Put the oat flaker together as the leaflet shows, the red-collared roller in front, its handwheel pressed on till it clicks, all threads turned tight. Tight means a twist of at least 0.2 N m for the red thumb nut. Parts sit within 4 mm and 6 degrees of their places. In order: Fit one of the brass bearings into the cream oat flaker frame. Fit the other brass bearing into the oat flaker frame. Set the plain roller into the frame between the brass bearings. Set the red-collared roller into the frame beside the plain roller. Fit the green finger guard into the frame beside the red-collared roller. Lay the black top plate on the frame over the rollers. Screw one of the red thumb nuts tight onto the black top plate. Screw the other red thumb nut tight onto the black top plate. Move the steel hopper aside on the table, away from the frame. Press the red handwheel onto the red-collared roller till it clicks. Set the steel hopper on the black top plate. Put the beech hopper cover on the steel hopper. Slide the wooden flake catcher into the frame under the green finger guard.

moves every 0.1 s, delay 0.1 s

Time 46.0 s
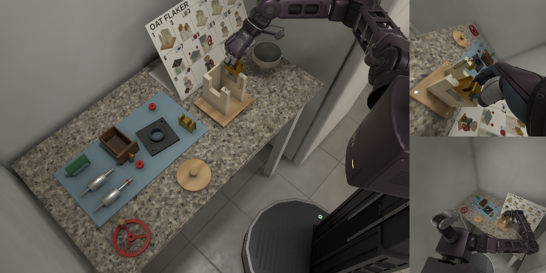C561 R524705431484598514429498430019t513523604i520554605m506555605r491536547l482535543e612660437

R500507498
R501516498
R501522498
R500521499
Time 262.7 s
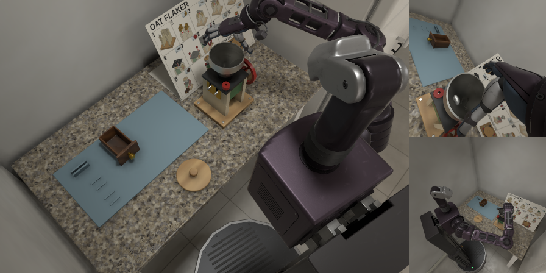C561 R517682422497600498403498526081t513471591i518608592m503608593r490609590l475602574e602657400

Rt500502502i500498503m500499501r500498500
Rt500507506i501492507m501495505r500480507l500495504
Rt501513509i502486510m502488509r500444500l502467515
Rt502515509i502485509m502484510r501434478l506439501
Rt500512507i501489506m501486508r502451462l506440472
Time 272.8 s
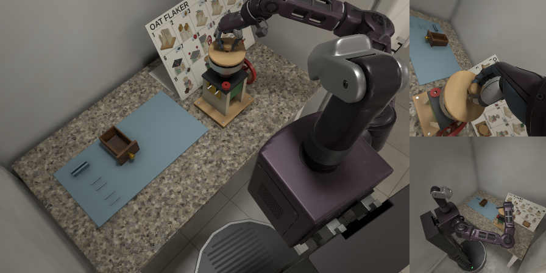C561 R517679423498600502403497526020t513523604i520556605m505555605r492536547l482535543e604649401

R500505498
R499504499
hold
hold
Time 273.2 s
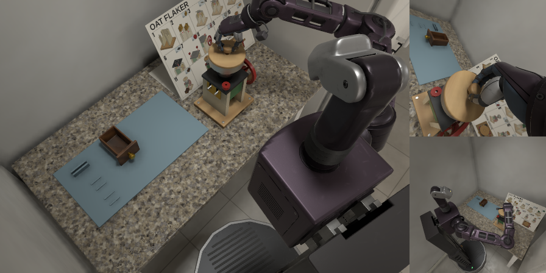C561 R517681423497600502403497526020t513523604i520556605m505555605r492536547l482535543e604650400

hold
R499500498
R499501498501500499500
hold
hold
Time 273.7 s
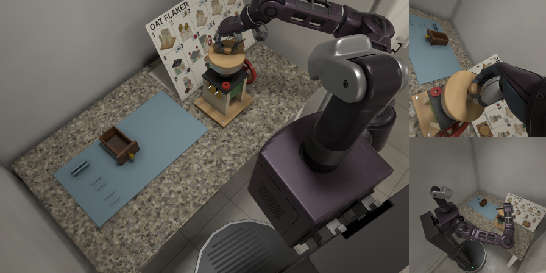C561 R517681423498600503403497526020t513523604i520556605m505555605r492536547l482535543e604650401

Rt501512497i499493498m500494498
Rt500504499i500498499m500498499
Rt500499500i500501500m500501500
Rt500497500i500503500m500503500
Rt500495500i500505500m500505500
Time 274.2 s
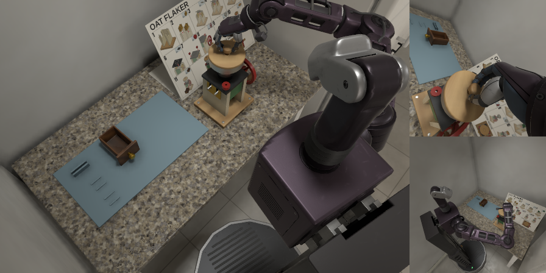C561 R517681423498600503403498526024t512521604i520557605m505557605r492536547l482535543e604650401

Rt500490500i500511500m500511500r500498502l500500502
Rt500492500i500508500m500509500r500499503l500499503
Rt500495500r500498505l500498505
Rt500499500l500499503
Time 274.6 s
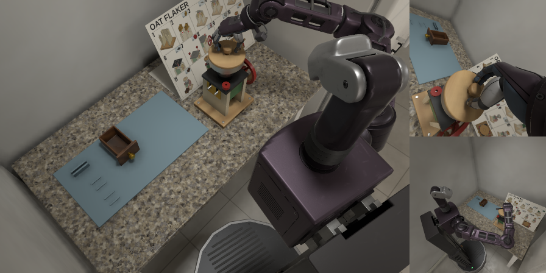C561 R517681423498600503403498526042t512512604i520567605m505567605r492535550l482534546e604650401

Rl500500503
Rr500500502
hold
Rr500500502l501500501
Rr500500502
hold
R500497499l500499501
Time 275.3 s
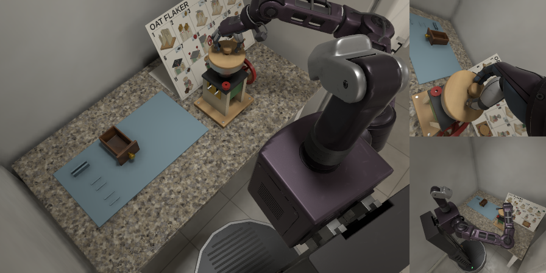C561 R517681423498600503403498526042t512512604i520567605m505567605r492534555l482533549e604650401

R500485498
R498473496t500496500i500503500m501503500
R484472488503495501500
R469481479505489501500t500494500i500506500m500505500
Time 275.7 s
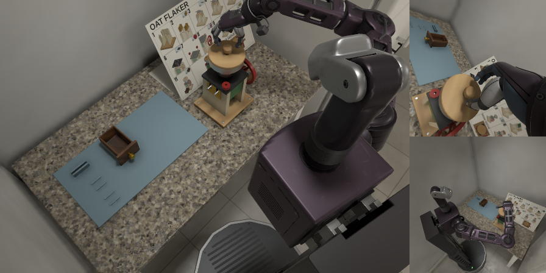C561 R515673421498600504403497523047t512510604i520569605m505569605r492534555l482532550e602647402

R459496473507486502500t500495500m500505500e469498508
R455509471507485502500t500495500i500505500m500505500
R455518470507485502500t500495500i500505500m500506500
R457521470507486502500t500495500i500505500
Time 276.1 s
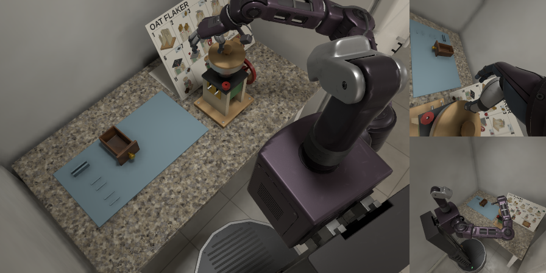C561 R497675411494599513400493502059t512504604i520575605m505575605r492534555l482532550e588648405

R457524471507486502500t500494500i500506500m500506500
R458525471507486502500t500495500
R458526471507486502500t500493500i500506500m500506500
R459526472507486502500m500505500
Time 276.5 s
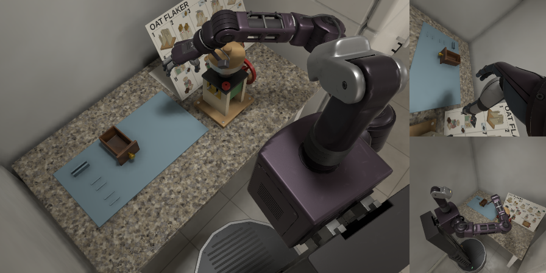C561 R480685400488597521402492482073t512496605i520582605m505582605r492534555l482532550e572655404

R459527473507485502500t501494499i499505500m500507500
R460529473507486502500i500504500e463514489
R460529473507486502500e464512487
R461529473507486502500i500501500e464512485
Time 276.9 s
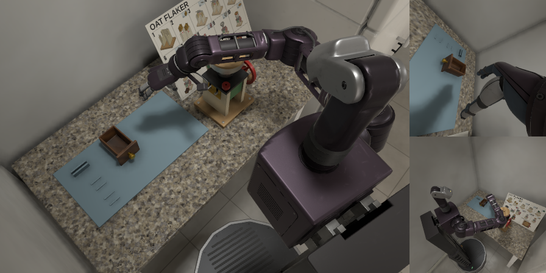C561 R462697390481594527408493461081t513491604i520588605m506588605r492534555l482532550e556660400

R461530473507486503500
R461531473507486503500
R462532474507486502500
R463532475508485502500
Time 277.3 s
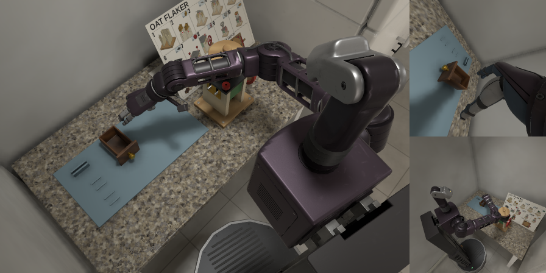C561 R446710380473591532418495443081t513490604i520588605m505589605r492534555l482532550e541666392

R464535476508485502500
R467534478507487502500
R479526485504491502500
R491515493502495501500
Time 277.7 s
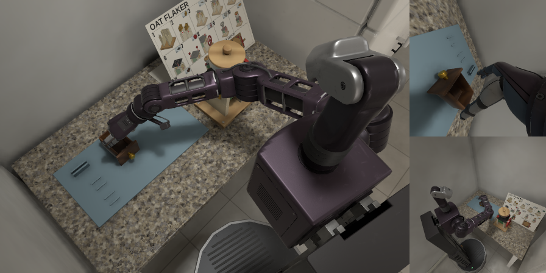C561 R432723371465587534430499428081t513490604i520588605m505589605r492534555l482532550e528671379

R498506499
hold
hold
hold
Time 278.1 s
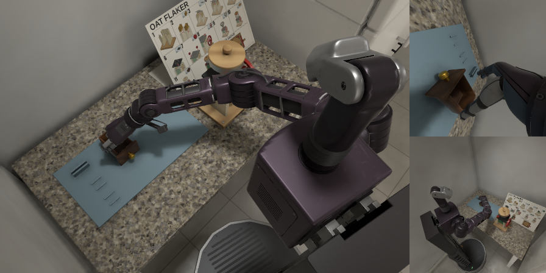C561 R432725371464587534431500427081t513490604i520588605m505589605r492534555l482532550e527672378

R501500499501500500500
R501501499
R501511499
R501521498
R501526498
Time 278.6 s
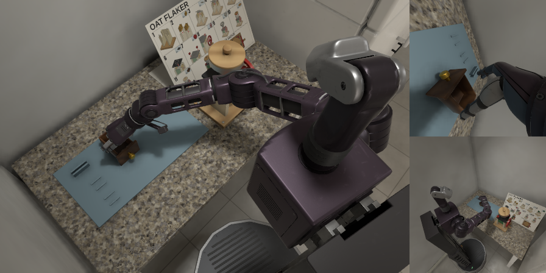C561 R432728371464587535431500427081t513490604i520588605m505589605r492534555l482532550e527674376

R501525499
R500518500
R500510499
hold
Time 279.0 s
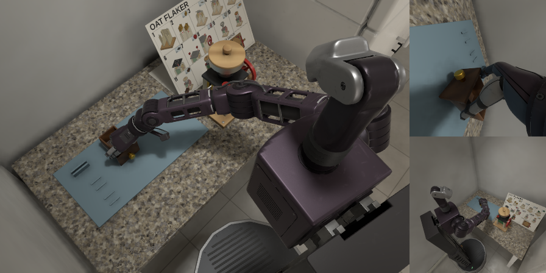C561 R432737371464587534431500427081t513490604i520588605m505589605r492534555l482532550e526678372

R501501499
Rt500504501i500495501m500495500
hold
Rt500507501i501495500m500495500
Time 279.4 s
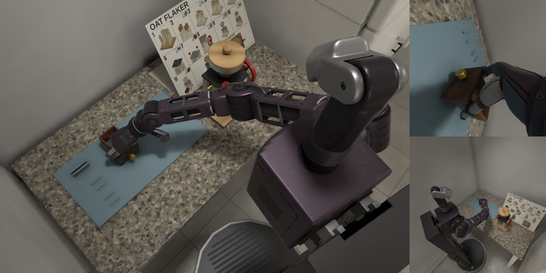C561 R432737371464587534431500427081t513492604i519585605m505586605r492534555l482532550e526678372

Rt500506500i501496500m500495500
R500500499i501496500m500495500
Rt499504500i500496500m500495500
Rt499505500i500496500m500495500
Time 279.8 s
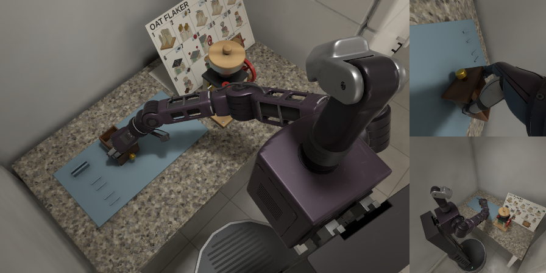C561 R432737371464587534431500427068t513499605i520579606m505580605r492534555l482532550e526678372

Rt500505500i500496500m500495500
Rt500499500i500496500m500499500
Rt500509501m500496500l500500499
Rt501520500i500492501m500491500r500500498l501500498
Rt501529497i500488500m500487498
Rt501527497r500500497l501500498
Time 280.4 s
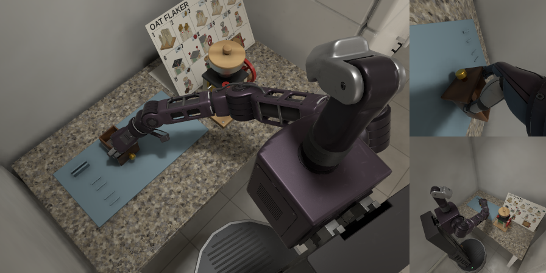C561 R432737371464587534431500427061t512502605i519576606m505576605r492534554l482532549e526678372

Ri499487500m499486498l501500498
Rr500500498
Rr500500498l500500498
hold
Ri500487500r500500498l500500498
hold
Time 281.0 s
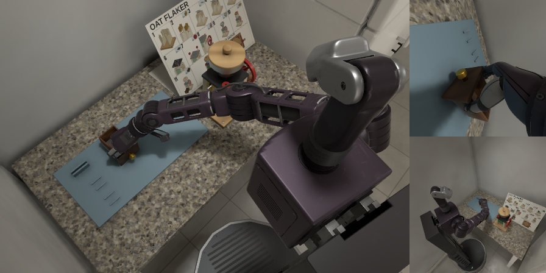C561 R432737371464587534431500427061t512503605i519576605m505576605r492534550l482533545e526678372

R500496499r500500498l500501498
R500491499
R500481499
R501471499r500501499l500501499e503483516
R501469499
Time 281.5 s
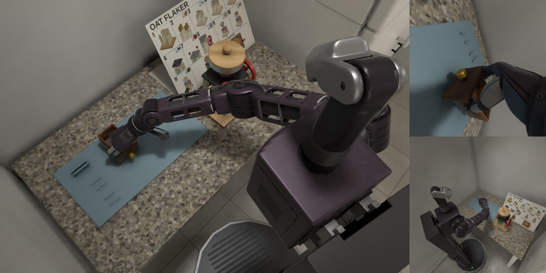C561 R432732371464587535431500427061t512503605i520576605m505576605r492534548l482533544e527675376

R501479499
R508491495
R523500488500499500500r499501499l500501500e522510515
R536504483501498501500e533518518
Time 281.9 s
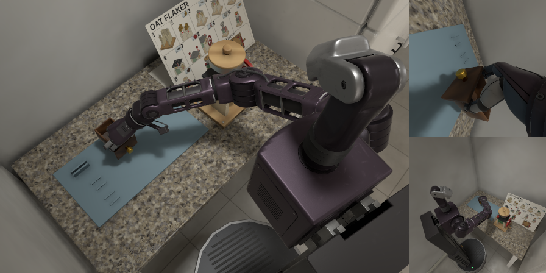C561 R434725370464586535431500427061t512503605i520576605m505576605r492535548l482534543e531673381

R541504482e536519516
R540504482
R539505481500499500500
R531504484
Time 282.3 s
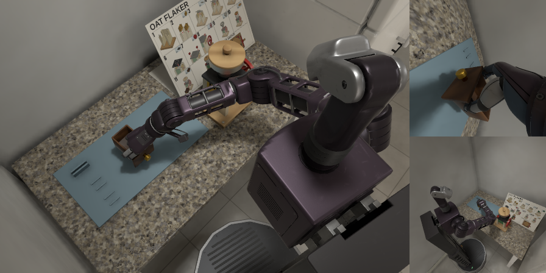C561 R450727363462586535433500426061t512503605i520576605m505576605r491535547l482535543e545681386

R516501492
R504500497
hold
hold
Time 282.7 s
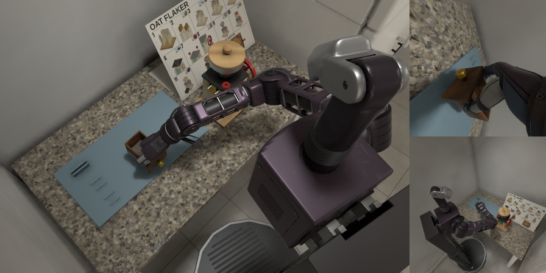C561 R457728360462586535433500426061t512503605i520576605m505576605r491535547l482535543e549682387

hold
R517496487500501500500
R534493475500502500500
R546490473499503500500
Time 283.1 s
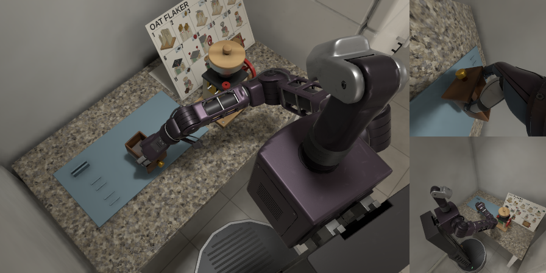C561 R461727357462586535433500426061t512503605i520576605m505576605r491535547l482535543e553685387

R549490480499503500500
R550491490500503499500
R551492498500503499500
R551494507500503499500
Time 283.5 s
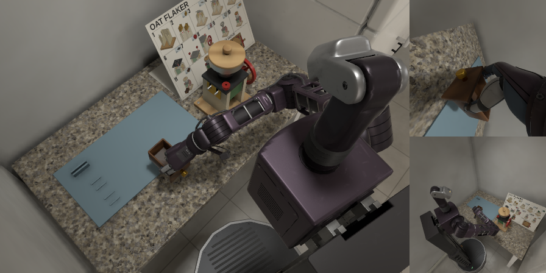C561 R481723350464586536429500429061t512503605i520576605m505576605r491535547l482535543e569689388

R551495514499503499500
R549496521499503499500
R546497525
R544498529500503499500
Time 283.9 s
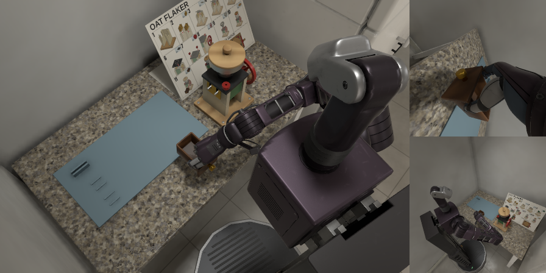C561 R501721356466587536427499432061t512503605i520576605m505576605r491535547l482535543e592683391

R541499532500503499500
R539501534500503499500
R537503535500503500500
R536505538500503500500
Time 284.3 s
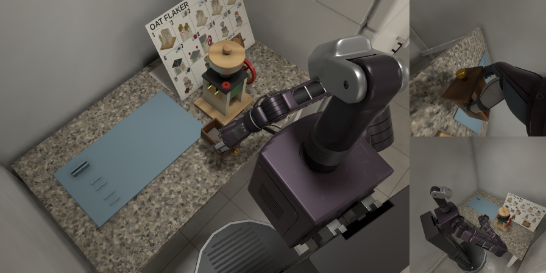C561 R519721370468587537424500435061t512503605i520576605m505576605r491535547l482535543e614670390

R534507538499503499500
R533510540499503499500
R531514539500503499500
R527522537500503499500
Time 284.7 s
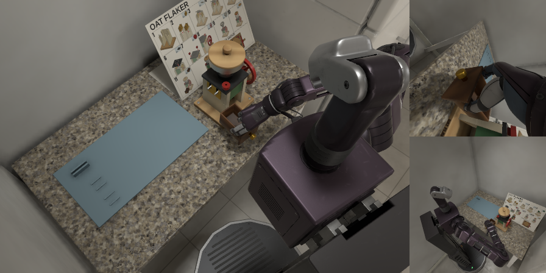C561 R534725386470588537421499438061t512503605i520576605m505576605r491535547l482535543e625658387

R522527532500503499500
R513523520e496497504
R505514507500501500500
R500506501
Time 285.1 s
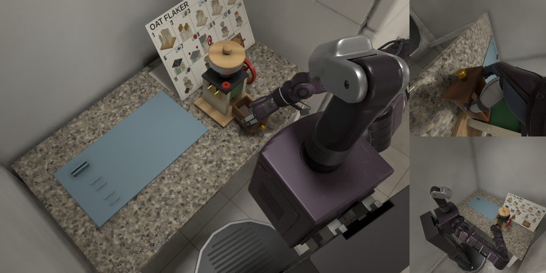C561 R542734397471588538419499441061t512503605i520576605m505576605r491535547l482535543e625657388

hold
R499500498501500499500
hold
hold
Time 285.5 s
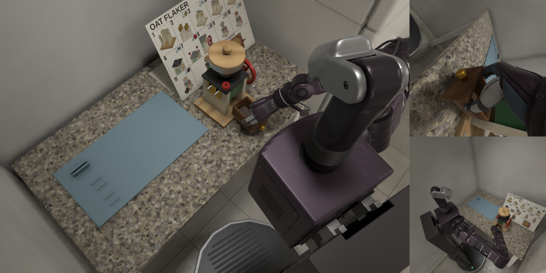C561 R542735397472588539419500441061t512503605i520576605m505576605r491535547l482535543e625657388

hold
R495499501500501500500
R491498503500502501500
R490499504
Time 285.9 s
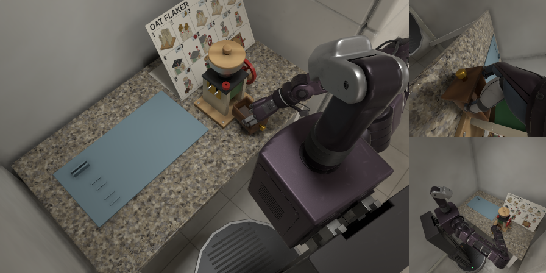C561 R541735397472588539419500442061t512503605i520576605m505576605r491535547l482535543e624658388

R491499504500502500500
R494499501
R496500498
R496499496500499500500
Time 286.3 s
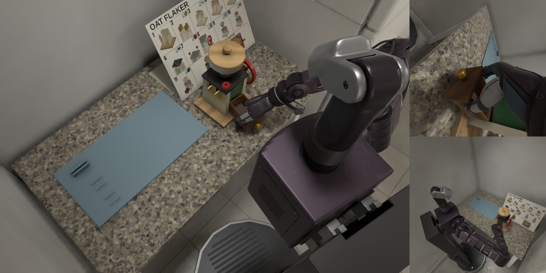C561 R538735399473588539417500444061t512503605i520576605m505576605r491535547l482535543e622659389

R497499497
R498500499501497501500
R498501501502495502500
R498501502502494501500i499487500m501487499r500501500
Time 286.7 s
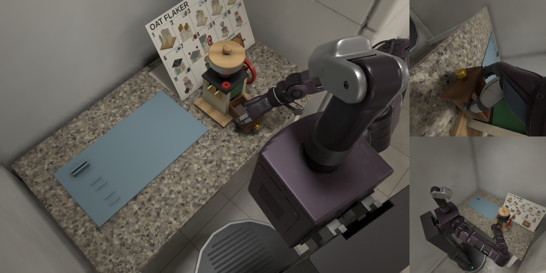C561 R537735399471587539419499441061t513503605i520576605m505576605r491535547l482535543e621658390

R498500504501494500500e494493506
R498499506500495499500e494495505
R497497506499495499500e496498503
Re498501501
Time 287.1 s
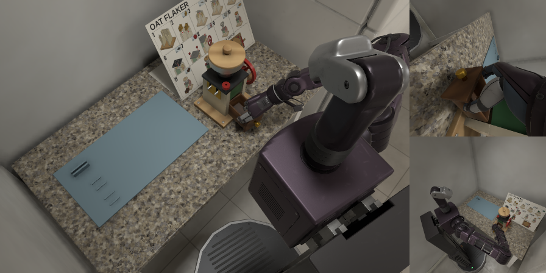C561 R537736401468587538423500436061t513503604i519576606m506576606r491536547l482535543e619657392

R498498500499498500500
hold
hold
R497499502500498499500
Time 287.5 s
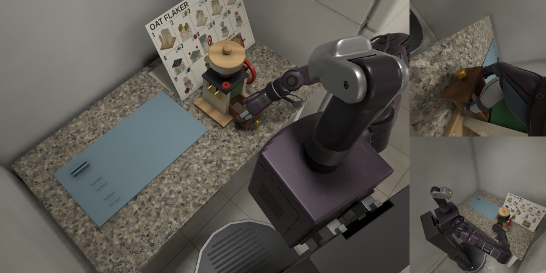C561 R537735402468588536425499434061t513503604i519576606m506576606r491536547l482535543e619657392

R496498506500496499500
R493497509499495499500
R491497510499496499500
R488499511499497499500
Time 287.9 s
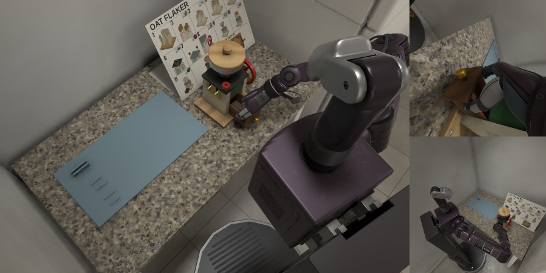C561 R535735405467588533429499430061t513503604i519576606m506576606r491536547l482535543e616658393

R487500511
R488501509
R491501506t499527498m499488498
R495500502
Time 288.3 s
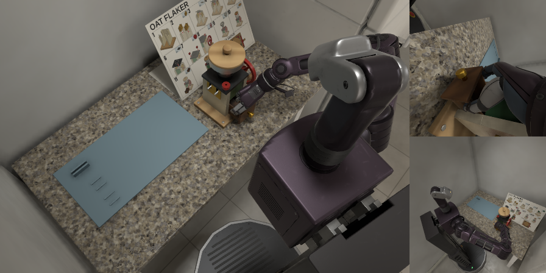C561 R531735409467589532430499429061t514503605i519576606m506576606r491536547l482535543e612660395

hold
hold
Rt499521499i500491500m500491499
Rt500507500i500497500m500497500
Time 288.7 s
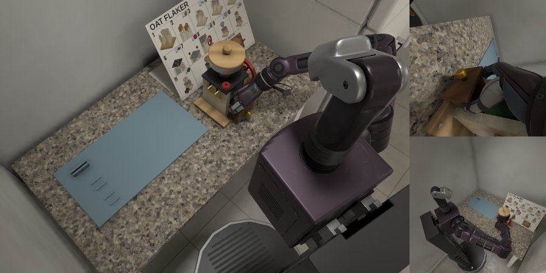C561 R530735410467589532430500429062t513502605i519576605m506576606r491536547l482535543e612660395

Rt500499500i500501500m500501500
Rt500497500i500503500m500503500
Rt500495500i500505500m500505500
Rt499493500i500509500m500508500r500498502l501498502
R500500499t500495500i500507500m500506500r500498503l500499502
Rt500498500i500503500r500499506l500499505
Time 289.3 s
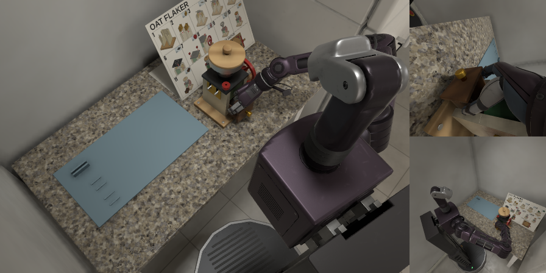C561 R530735410467589532430499429077t513494605i519585606m506583606r491535548l482534544e612660395

R500497499r500499505l500500503
R500485499t500503501m500499500r500500505l501499504
R501474498t500511502i500496501m500495500r500500501l501499502
R510477489501501501500t500520503i500491502m500490500r500501498l500500499
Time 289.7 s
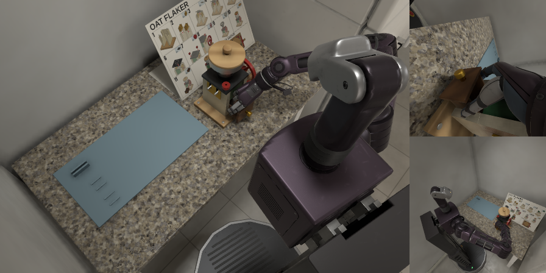C561 R530731410467589532430499429077t513495605i519586606m506584606r492534555l482533549e613658395

R521488480502501502500t500507499i501492500r500500501l500500501e526486488
R527497475503500502500t500502498i501493499m500490500
R524504477503500502500t500498497i500495498m500495499
R514517485t500500499i500497499m500498499
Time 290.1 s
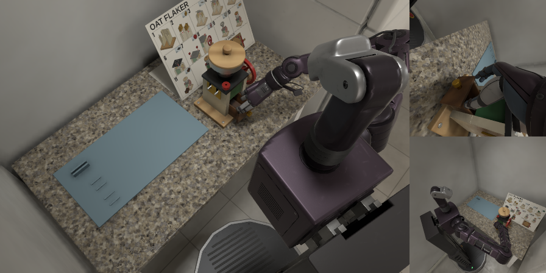C561 R539727402465587535429500429055t513506605i520575606m506572606r492534555l482533550e624653389

R502527496t500506500i500498500m500494499r500500499
R491522506t500502500i500497500m500498500r500499500
R485510512t500509499i500495500m500496500r500500499l500500499
R483502515t500499500i500498500m500502501r500500501l501500500
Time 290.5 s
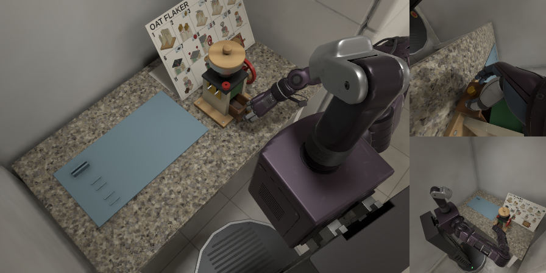C561 R539735402464586536429500429047t513510605i520571605m506568605r492533555l482533550e620658390

R483499515
R486499512l500500501
R489499509
R492500506
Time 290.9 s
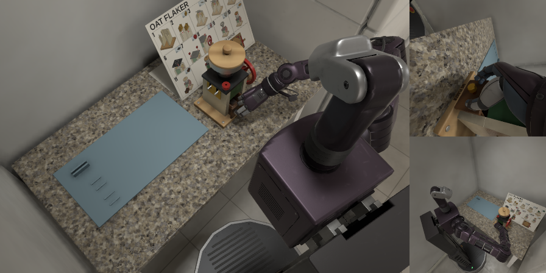C561 R533735408465586536429500429048t513509605i520570605m506570606r492534556l482533550e615660393

R494499504
R496499503e496498503
hold
hold
